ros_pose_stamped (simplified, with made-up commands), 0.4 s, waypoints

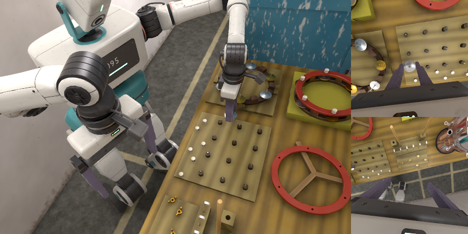R 470 -200 318, 0 0 -100, 0 -100 0, 128. L 432 239 70, 1 -1 -100, 37 -93 1, 43. Base. Camera 782 -298 820, -50 41 -76, 72 69 -11
right_pose: {position: {x: 0.4701, y: -0.1999, z: 0.3180}, orientation: {x: -1.000, y: 0.001, z: 0.000, w: 0.001}}
right_gripper: {position: 0.1280}
left_pose: {position: {x: 0.4318, y: 0.2387, z: 0.0700}, orientation: {x: 0.982, y: 0.189, z: 0.004, w: 0.004}}
left_gripper: {position: 0.0425}
base: {forward: 0.0000, left: 0.0000, turn_left: 0.000}

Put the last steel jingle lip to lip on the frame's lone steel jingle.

right_pose: {position: {x: 0.4700, y: -0.2000, z: 0.3181}, orientation: {x: -1.000, y: 0.001, z: 0.000, w: 0.000}}
left_pose: {position: {x: 0.3107, y: 0.3487, z: 0.0785}, orientation: {x: 0.982, y: 0.188, z: -0.001, w: 0.002}}
left_gripper: {position: 0.0395}
